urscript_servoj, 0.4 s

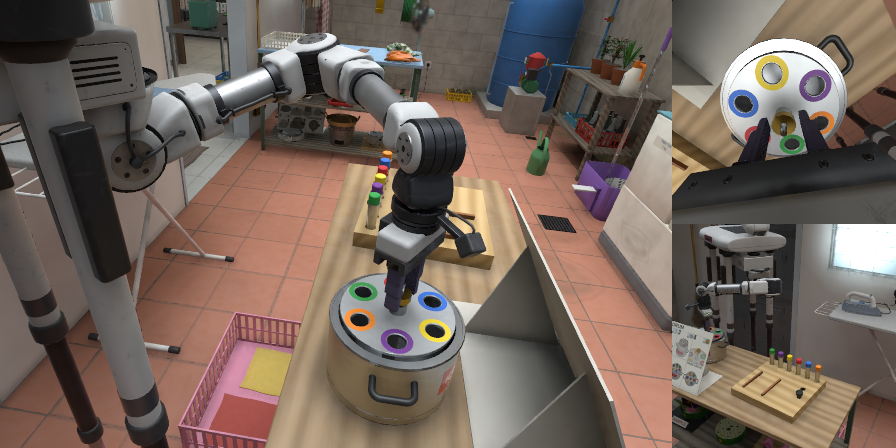R joints 10 106 88 115 75 85 -33, 398 -412 173, 0 0 -100, -100 3 0, 41. Torso joints 637. Base. Camera -50 -595 570, 70 48 -52, 60 -80 7
servoj([0.1796, 1.8442, 1.5339, 2.0011, 1.3066, 1.4893, -0.5700])
rq_move(160)
set_torso([0.637])
set_base([0.000, 0.000, 0.0000])

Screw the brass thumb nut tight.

servoj([0.1775, 1.8920, 1.5649, 2.0014, 1.2744, 1.4422, -1.4465])
